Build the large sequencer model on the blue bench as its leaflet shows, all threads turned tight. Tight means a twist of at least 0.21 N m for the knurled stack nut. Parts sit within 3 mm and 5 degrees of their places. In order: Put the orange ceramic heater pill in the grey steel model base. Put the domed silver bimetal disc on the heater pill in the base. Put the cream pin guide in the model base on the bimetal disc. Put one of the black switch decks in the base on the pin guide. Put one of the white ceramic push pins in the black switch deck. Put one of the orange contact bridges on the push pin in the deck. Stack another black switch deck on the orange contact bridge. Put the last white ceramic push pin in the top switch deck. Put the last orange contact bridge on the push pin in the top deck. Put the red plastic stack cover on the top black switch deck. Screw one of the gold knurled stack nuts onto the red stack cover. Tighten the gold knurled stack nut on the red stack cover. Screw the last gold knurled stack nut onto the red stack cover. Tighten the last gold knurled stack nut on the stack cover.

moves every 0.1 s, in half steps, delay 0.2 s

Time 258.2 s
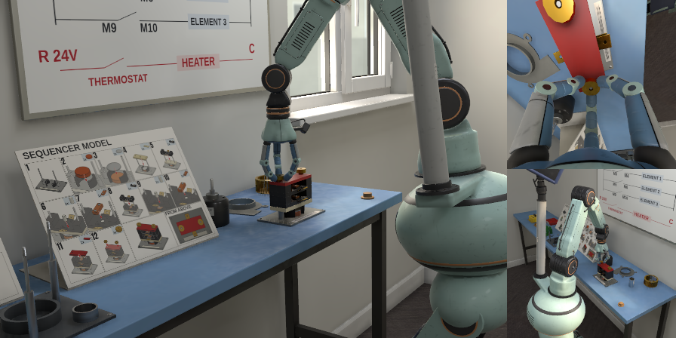C511 R512579640500600500489500401021t500481646i515509646m483509646e569451631

R501498501499608499500
R501498501500608500500
R501498501500610500500
R501498501500610500500
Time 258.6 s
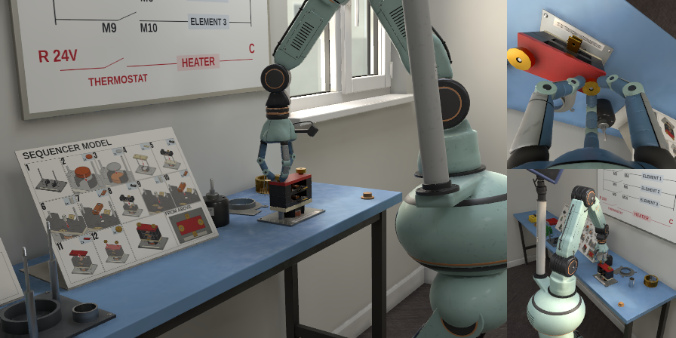C511 R512579640501600500421500439021t500481646i516509646m484510646e568451631

R501498501500608500500
R501498499500608500500
R501498499500608500500
R503498500499606501500
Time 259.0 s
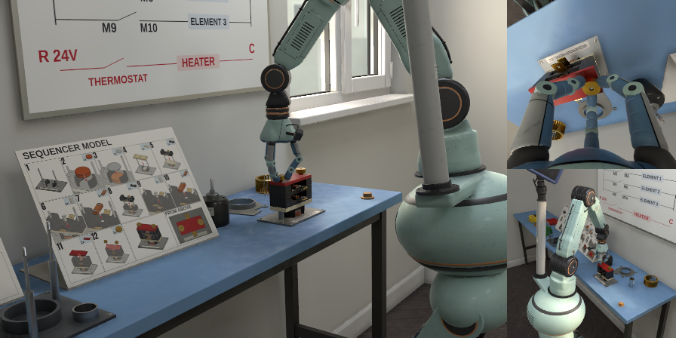C511 R512579640500600500402500518021t500481646i516509647m484510646e568451631

R501498499499602501500i483492491m515488492
R500498500500564500500t500510496i484493492m512488493
Rt500511495i481493490m513487491
R500498500500504500500
